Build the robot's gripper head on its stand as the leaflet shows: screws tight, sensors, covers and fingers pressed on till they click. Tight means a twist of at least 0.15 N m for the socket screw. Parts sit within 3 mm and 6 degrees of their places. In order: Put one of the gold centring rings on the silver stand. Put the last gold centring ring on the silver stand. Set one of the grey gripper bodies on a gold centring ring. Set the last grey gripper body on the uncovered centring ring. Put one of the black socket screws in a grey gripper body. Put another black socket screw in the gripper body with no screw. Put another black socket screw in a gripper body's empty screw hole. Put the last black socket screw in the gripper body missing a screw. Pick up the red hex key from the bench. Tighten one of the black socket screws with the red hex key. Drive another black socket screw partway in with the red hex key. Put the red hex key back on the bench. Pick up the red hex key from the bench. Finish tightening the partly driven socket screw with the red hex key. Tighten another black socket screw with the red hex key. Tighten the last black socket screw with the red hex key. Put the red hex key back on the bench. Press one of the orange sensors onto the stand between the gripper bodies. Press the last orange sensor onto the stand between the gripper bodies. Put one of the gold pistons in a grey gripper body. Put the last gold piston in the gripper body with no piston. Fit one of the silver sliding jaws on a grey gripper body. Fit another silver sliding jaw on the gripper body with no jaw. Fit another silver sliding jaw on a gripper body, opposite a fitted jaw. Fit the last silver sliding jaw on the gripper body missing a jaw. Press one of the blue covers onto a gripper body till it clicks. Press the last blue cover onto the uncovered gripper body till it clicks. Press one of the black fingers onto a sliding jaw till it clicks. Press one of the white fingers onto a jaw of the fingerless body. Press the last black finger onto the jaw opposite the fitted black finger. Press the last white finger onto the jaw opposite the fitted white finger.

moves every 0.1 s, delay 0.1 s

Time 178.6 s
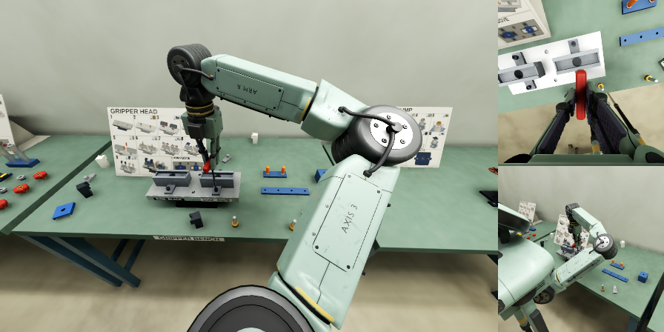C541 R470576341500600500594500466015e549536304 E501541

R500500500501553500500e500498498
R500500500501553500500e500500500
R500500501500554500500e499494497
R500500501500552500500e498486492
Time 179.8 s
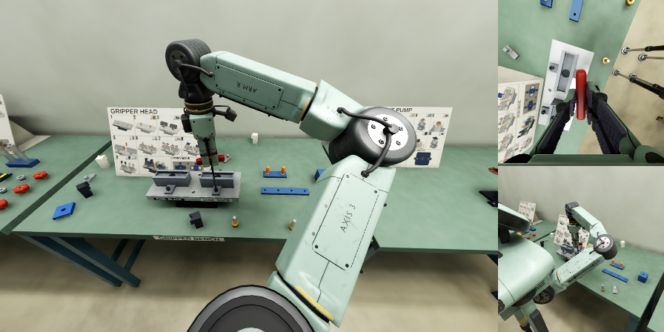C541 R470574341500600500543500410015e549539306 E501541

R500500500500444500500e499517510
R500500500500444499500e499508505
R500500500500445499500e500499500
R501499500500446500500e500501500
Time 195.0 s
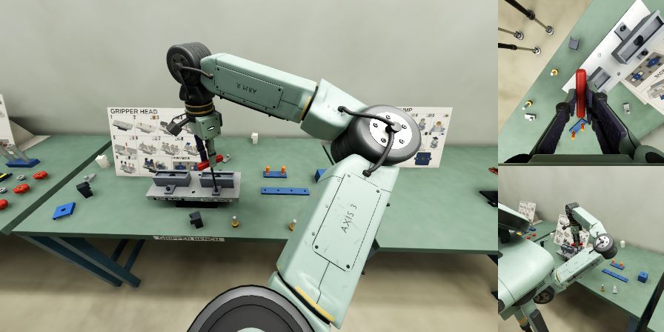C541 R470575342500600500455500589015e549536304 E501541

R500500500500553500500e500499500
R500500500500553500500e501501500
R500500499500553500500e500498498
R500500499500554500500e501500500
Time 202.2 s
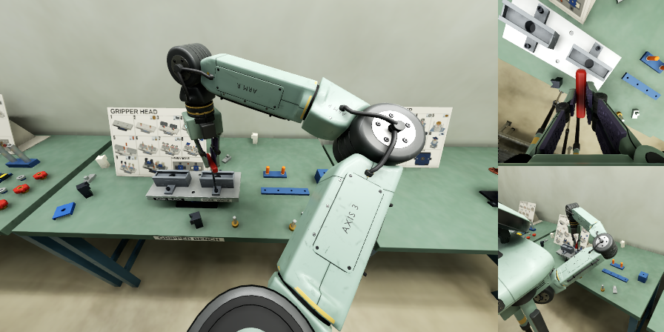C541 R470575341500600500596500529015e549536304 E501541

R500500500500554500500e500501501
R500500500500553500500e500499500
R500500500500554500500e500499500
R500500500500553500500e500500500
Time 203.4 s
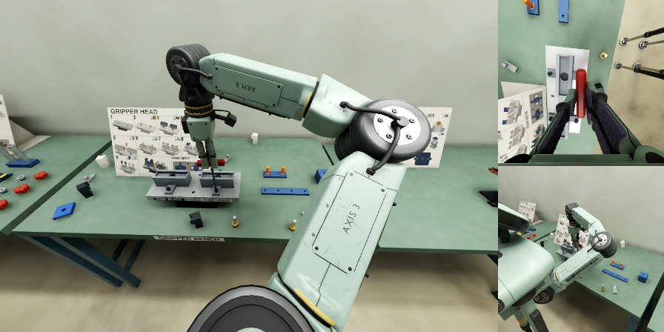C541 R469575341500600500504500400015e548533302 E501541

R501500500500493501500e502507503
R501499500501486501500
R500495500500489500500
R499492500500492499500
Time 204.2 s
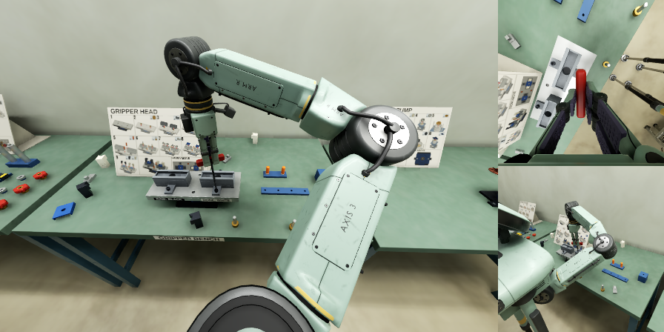C541 R470573341500600500556500417015e548541307 E501541

R500499500500446500500e498509506
R501499500500447499500e499497499
R500498500500447499500e500499500
R500498500500446500500e500497499
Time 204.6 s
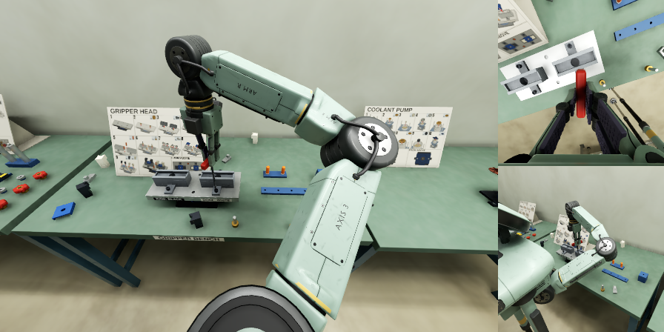C541 R470572341500600500596500472015e548543309 E501541

R500499500500447500500e500499499
R500499500500447500500e500499499
R500498501500447500500e500498499
R500498501500447500500e500500501
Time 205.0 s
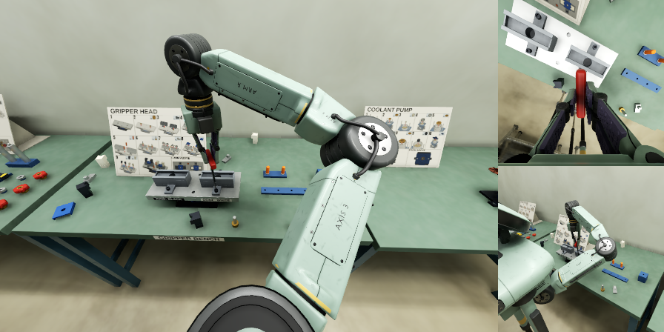C541 R470571341500600500587500550015e548543309 E501541

R500499500500447500500e500498499
R500499500500447500500e499503502
R500498500500446500500e499501501
R499498501500446500500e499501501
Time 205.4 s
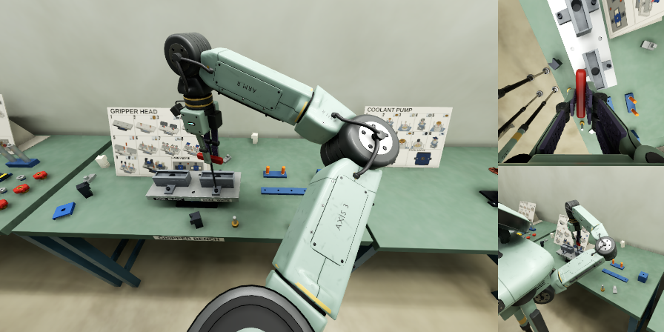C541 R470571342500600500516500599015e547543309 E501541

R500498500500447500500e499499500
R500499500500446500500e500498499
R500499500500446500500e500499500
R499498500500447500500e499497499
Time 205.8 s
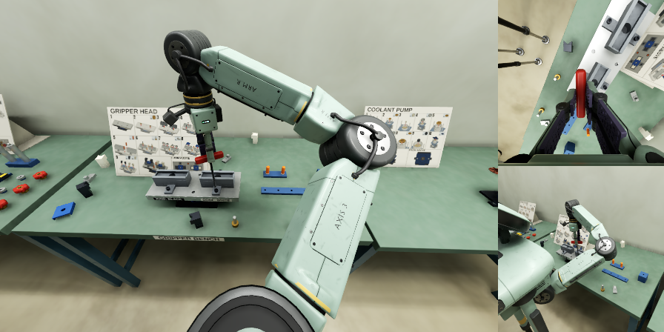C541 R470570342500600500449500586015e547542309 E501541

R499498500500447500500e499499500
R499498500500449500500e499498500
R496499500500466500500
R490500500501485500500
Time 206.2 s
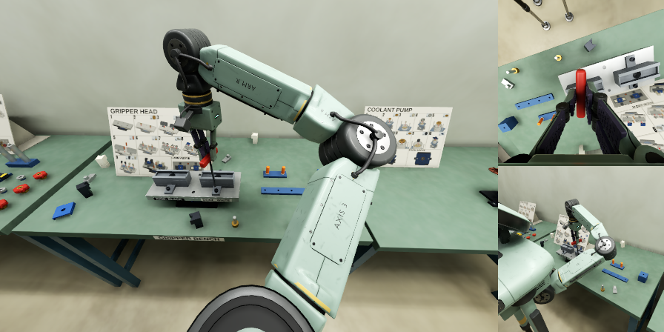C541 R469570342500600500402500519015e546542309 E501541

R481501500501490500500
R472500500500488500500
R465500501500485500500
R462501501500484500500
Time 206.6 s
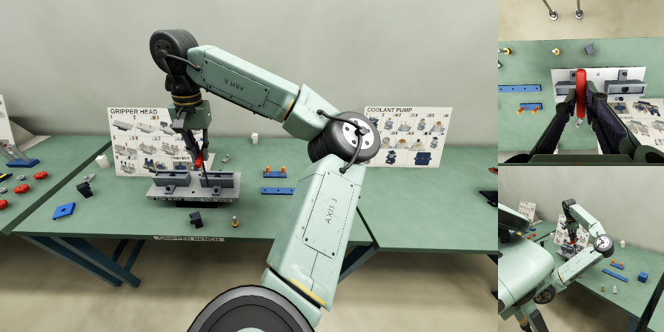C541 R462570342500600500400500504015e541542313 E501541

R461501500500483500500
R460500501501482500500
R460500501501482500500
R461500501500483501500
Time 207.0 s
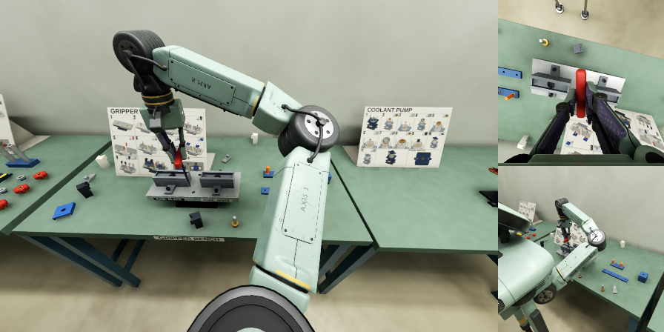C541 R445570342500600500402500478015e526542320 E501541

R466501501500485501500
R472502500501488501500
R481501500501492500500
R489501500500495500500
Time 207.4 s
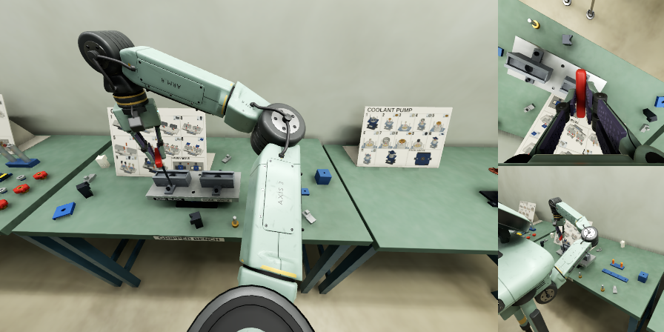C541 R429571343500600500410500455015e510543324 E501541

R495500500
hold
R500500500
hold
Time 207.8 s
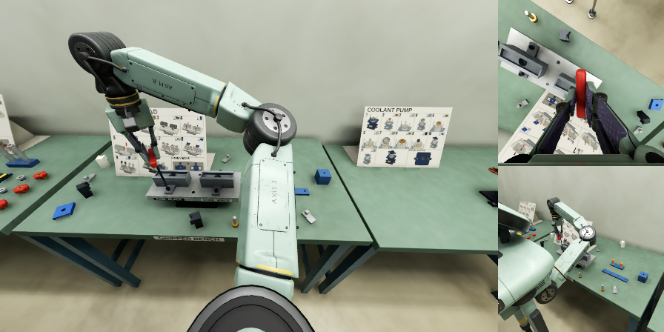C541 R427571343500600500412500453015e509543324 E501541

hold
R500502500
R500505501
R500508501
R500510500
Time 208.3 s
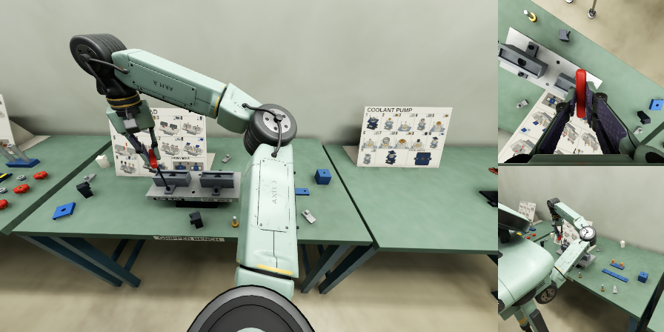C541 R427572343500600500412500453015e509544325 E501541

hold
R500505500
R500505501
hold
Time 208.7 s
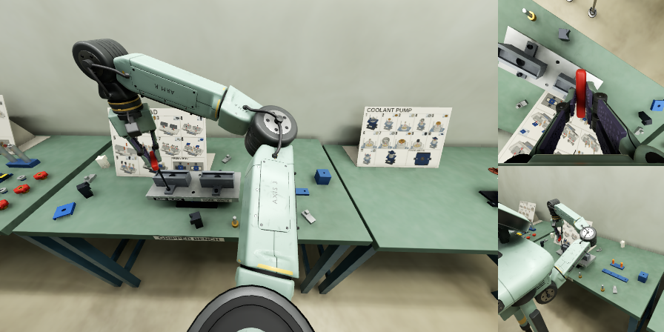C541 R427574343500600501412500453015e509544325 E501541

hold
R500500501
R500496501
hold
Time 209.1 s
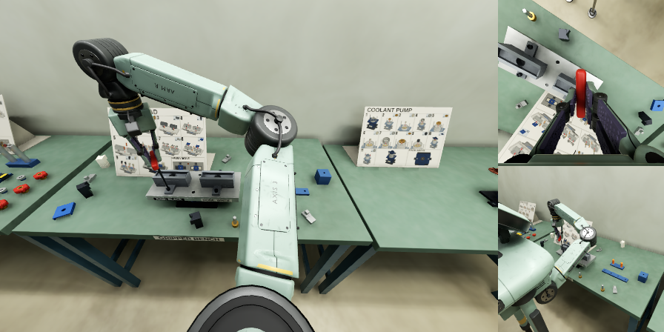C541 R427573343500600500412500453015e509544325 E501541

hold
R500504500e502498499
R500508500
R500506500
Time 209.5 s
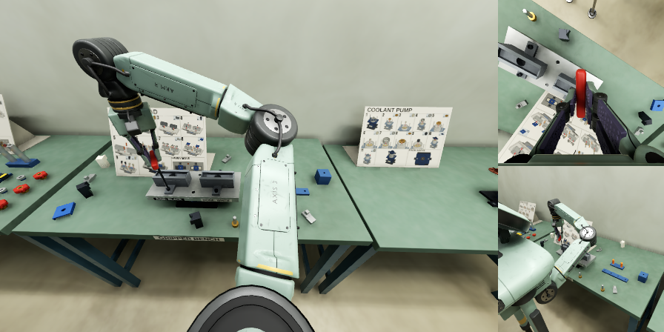C541 R427573343500600500412500453015e510544324 E501541

R500505500
hold
hold
R500500501
R500496501
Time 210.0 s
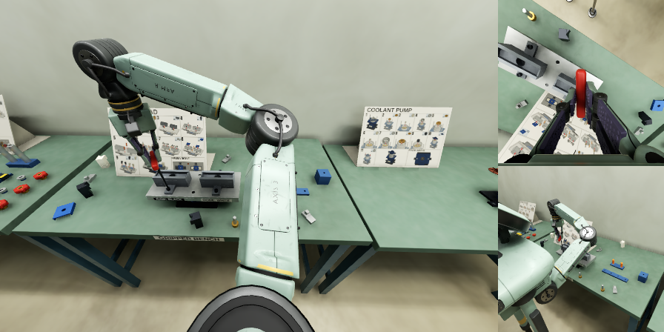C541 R427573343500600501412500453015e510544325 E501541

hold
R500498499
R500504499
R500508500
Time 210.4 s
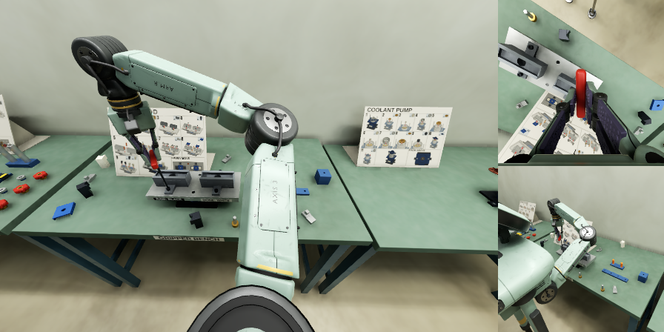C541 R427573343500600500412500453015e510543324 E501541

R500506501
R500505500
hold
hold
R500500501
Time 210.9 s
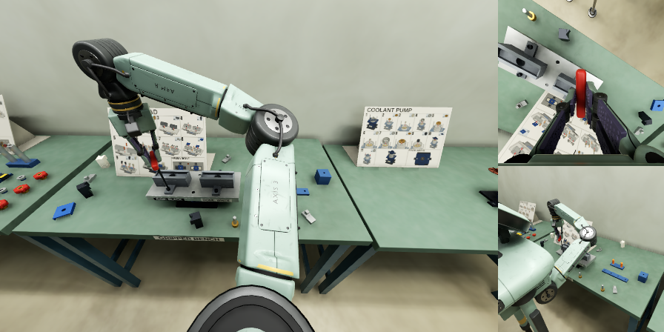C541 R427573343500600501412500453015e510544325 E501541

R500496501
R500496501
R500498500
R500504500
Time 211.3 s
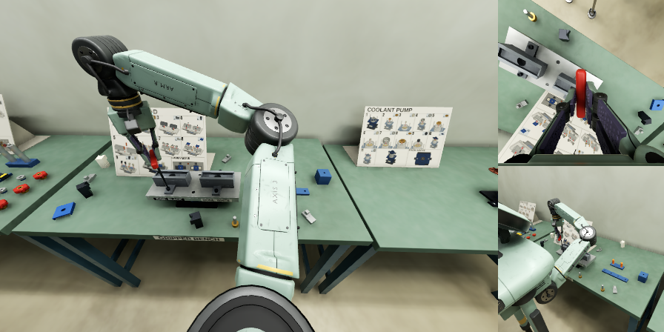C541 R427572343500600500412500453015e509543324 E501541

R500508500
R500506501
R500505501
hold
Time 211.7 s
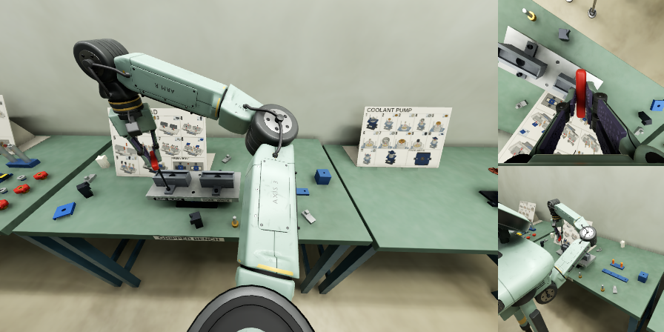C541 R427573343500600500412500453015e510544325 E501541

hold
R500503501
R500502501500502500500
R500501501500515500500
R500501501500530500500
R500501501500536500500
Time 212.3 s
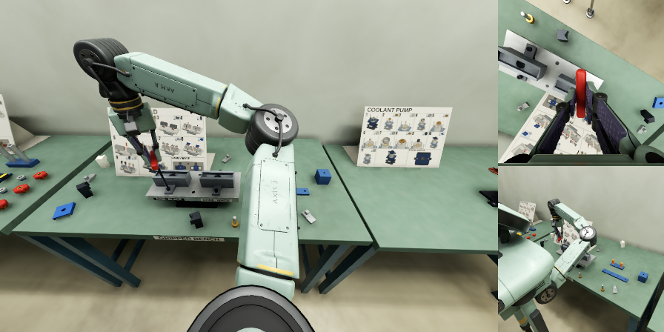C541 R427573343500600500408500461015e510543324 E501541

R500501501501537500500
R500500500501537500500
R500500500501537500500
R500500501501537500500
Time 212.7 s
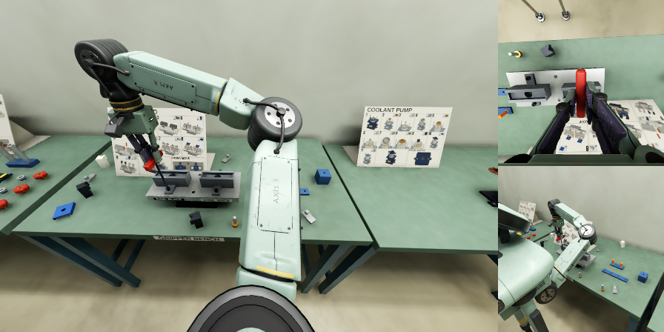C541 R427574343500600500402500522015e511538322 E501541

R500500501501534500500
R500502501501521500500
R500503500501508500500
R500503501
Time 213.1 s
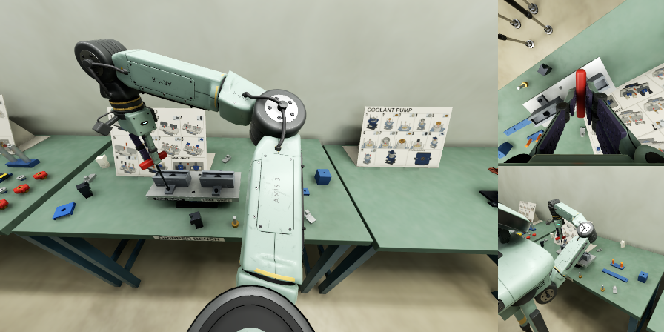C541 R427574343500600500418500557015e511535320 E501541

hold
hold
hold
R500502500501522500500e501505502
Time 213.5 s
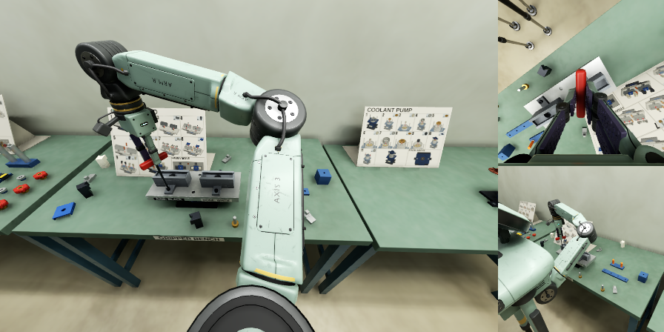C541 R427574343500600500419500558015e511535320 E501541

R500501500501544500500
R500501501501552500500e502501500
R501501501501553501500
R501501501501552501500e501504502
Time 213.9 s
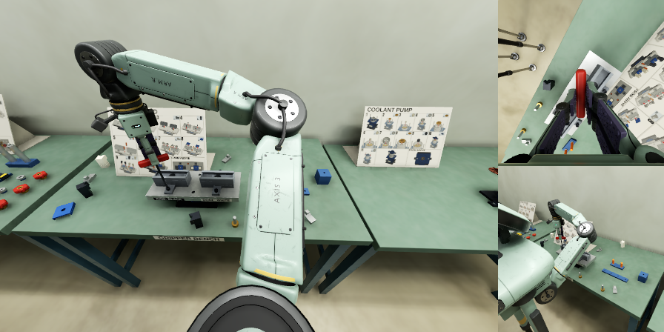C541 R427574343500600500466500594015e512535320 E501541

R500501500501553500500
R500501500501552500500e500500500
R500501500501553500500e501500500
R500501501500552500500e500502501
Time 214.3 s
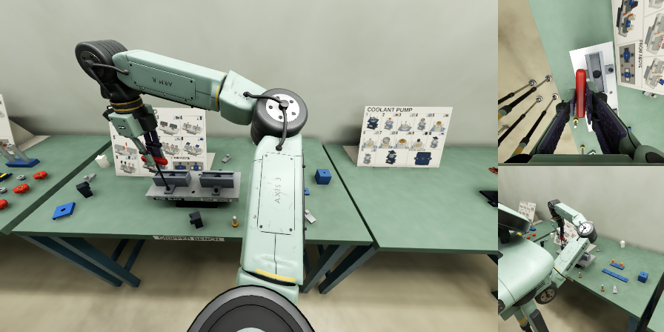C541 R427574343500600500543500590015e512536320 E501541

R500501500500553500500e500500500
R500501500501553500500e501501501
R500500500501553500500e501500500
R500500500501553500500e500502501
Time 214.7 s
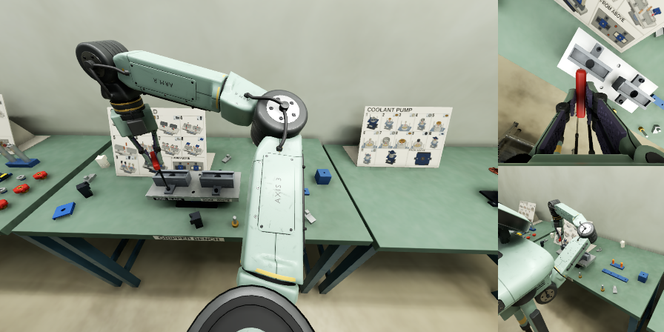C541 R427574343500600500594500534015e512536321 E501541

R500500500501553500500e500500500
R500500500501553500500e501496498
R500500500501552500500e500498499
R500500500501553500500e500499499
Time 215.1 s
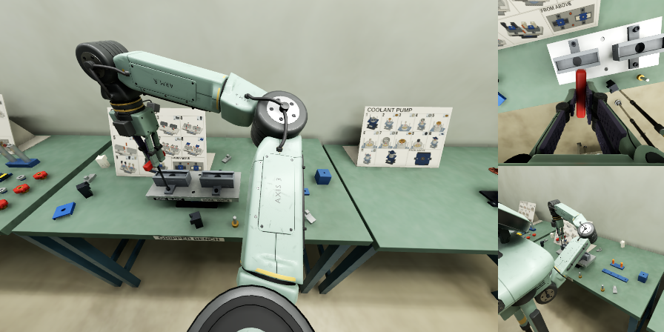C541 R427574343500600500594500466015e512536320 E501541

R500500500500553500500e499501501
R500500500500552500500
R500500500500551500500
R500500500501538500500e500489494
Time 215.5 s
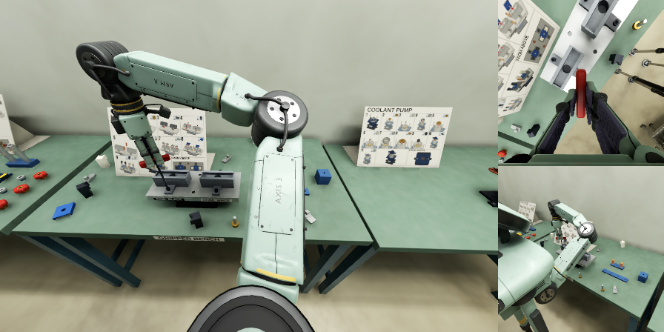C541 R427574343500600500542500409015e512535320 E501541

R499499500501525499500
R500496500500512499500
R500493500500500500500
R501494500501478500500
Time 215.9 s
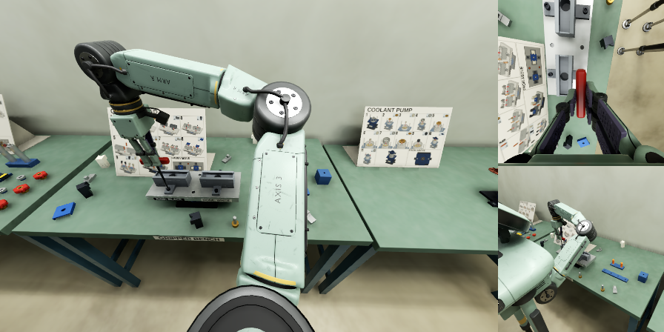C541 R427574343500600500503500400015e512531318 E501541

R500498500500457500500
R500501500500447499500
R500501500500446499500
R500500500500444500500
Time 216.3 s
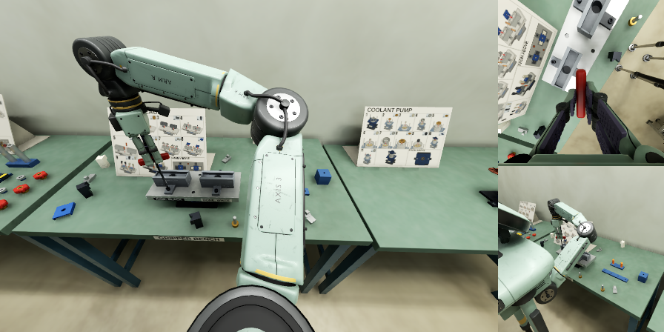C541 R427573343500600500552500415015e512535320 E501541

R500499501500444500500
R500500501500444500500
R500500500500446499500
R500500500500444499500e497509504
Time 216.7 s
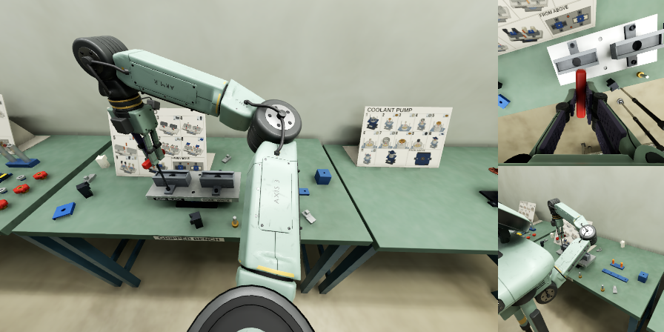C541 R427573343500600500600500491015e510543324 E501541

R500500500500444500500e500501500
R500500500500444500500
R501499500500446500500e501498499
R500500501500446500500
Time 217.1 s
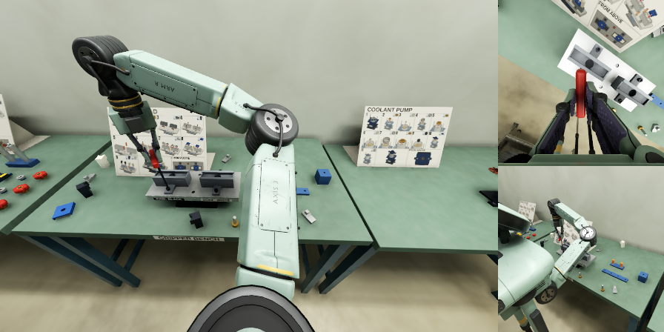C541 R427572343500600500574500567015e510544324 E501541

R500499500500445500500e499502501
R499500500500445500500e500498499
R500500500500444500500
R500500500500444500500e500499500
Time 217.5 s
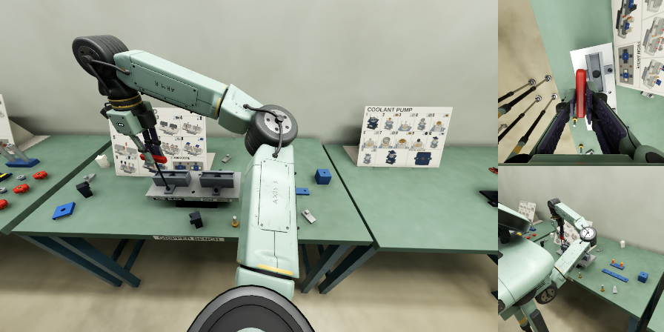C541 R427572343500600500513500599015e510544324 E501541

R500500500500444500500e499498500
R500499500500445499500e500497499
R499499500500445500500e499500500
R499500500500445500500e499501500
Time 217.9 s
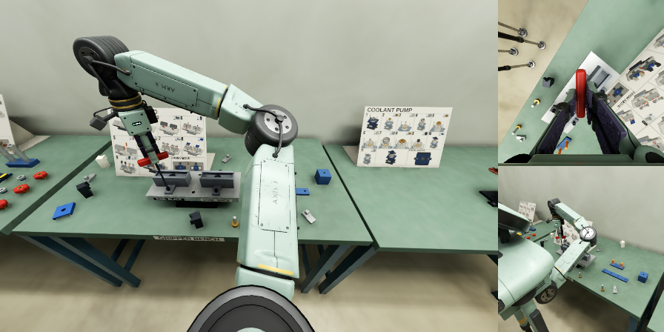C541 R427572343500600500435500576015e509544325 E501541

R500500500500444500500e500498499
R500500500500445500500
R500499499500445500500e500500500
R500500499500445500500e500497499
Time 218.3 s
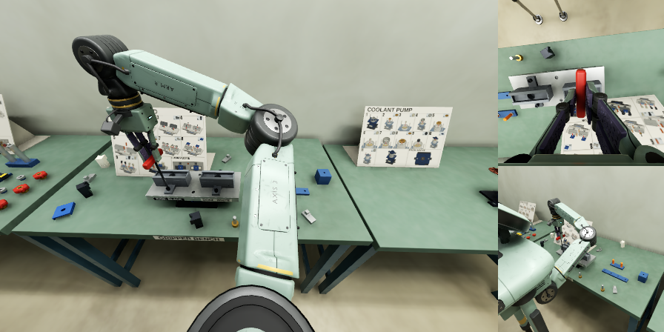C541 R427572343500600500400500504015e509544325 E501541

R500500499500449500500
R500501500500468500500
R500503501500488500500
R500505500
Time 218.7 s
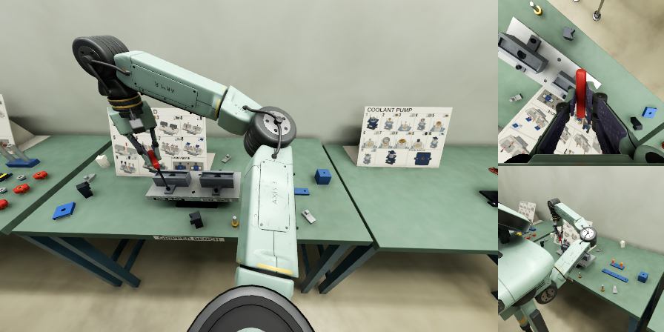C541 R427572343500600500420500441015e509545325 E501541

R500505499
R500503500
hold
hold
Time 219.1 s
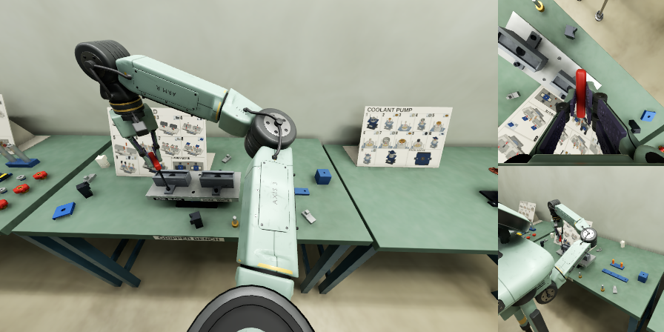C541 R427574343500600500421500439015e509546325 E501541

hold
R500500500500522500500
R500500500500544500500
R500500500500552500500
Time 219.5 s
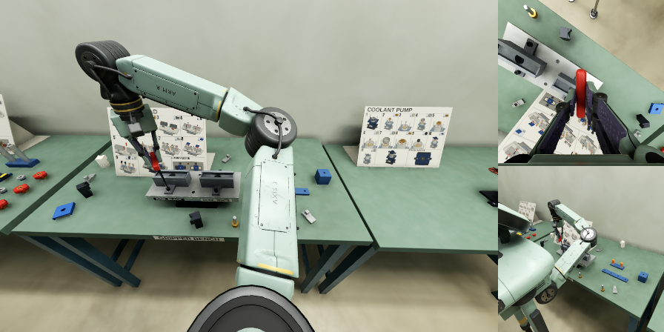C541 R427574343500600500409500458015e510545325 E501541

R500500500500553500500
R500500500500553500500
R500500500500552500500
R500500500500553500500
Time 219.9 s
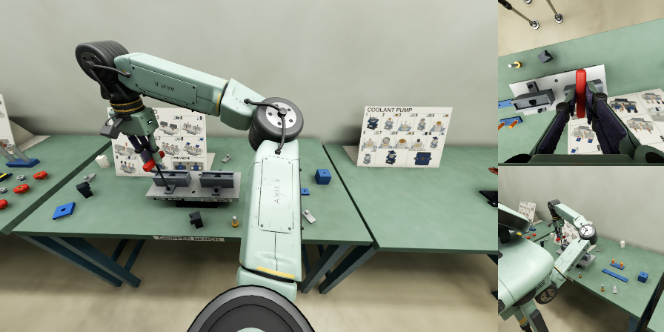C541 R427574343500600500406500535015e511540322 E501541

R500500500500552500500e501493496
R501500501500554500500
R501500501500553500500e500502501
R501500500500552500500
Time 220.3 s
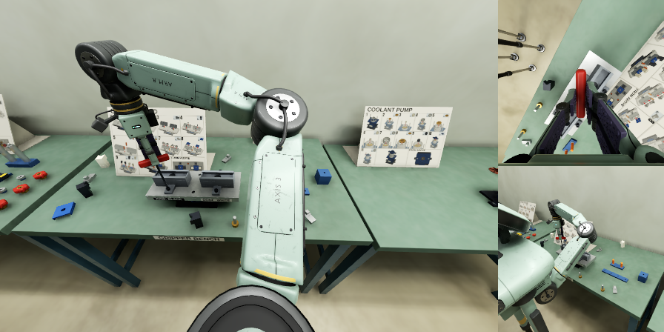C541 R427574343500600500467500595015e512536320 E501541

R500500500500553500500e499503502
R500500500501554500500e500500500
R500500500500554500500e500500500
R500500500500552500500e501499499
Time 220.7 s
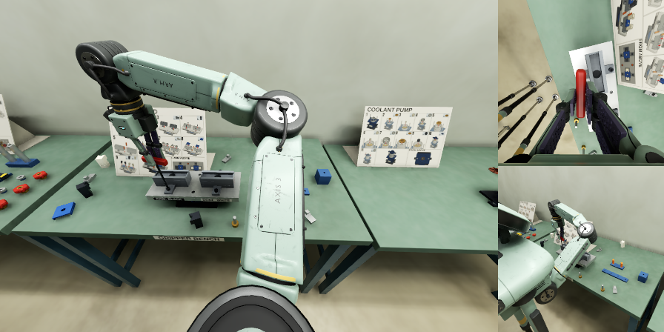C541 R427574343500600500535500594015e512536320 E501541

R500500500501552500500e500501501
R500500499501553500500e500500500
R500500500500553500500e500501501
R500500500500554500500e500500500
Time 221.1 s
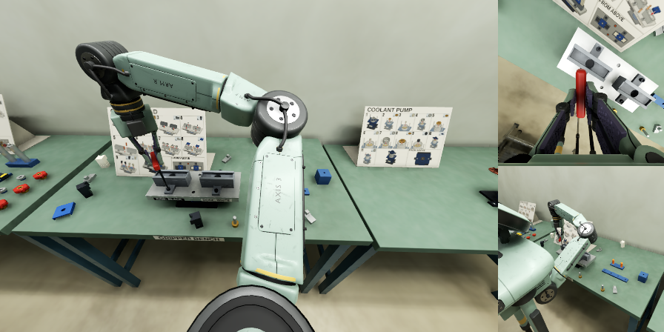C541 R427574343500600500595500533015e512536321 E501541

R500500500500554500500e500501501
R500500499501553500500e500500500
R500500500501553500500e501496498
R500500500500553500500e500499499
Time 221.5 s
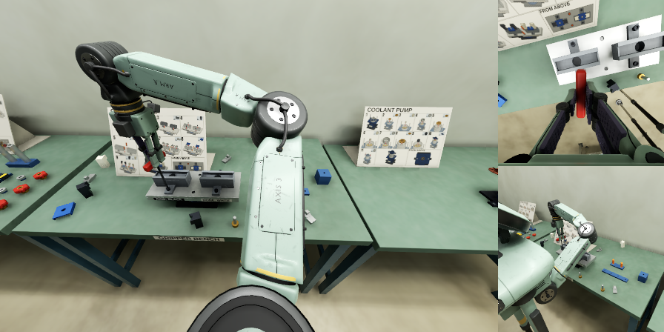C541 R427575343500600500593500464015e512536321 E501541

R500500500500553500500
R500500500500553500500e499499500
R500500500500550500500e499500501
R500500500500538499500
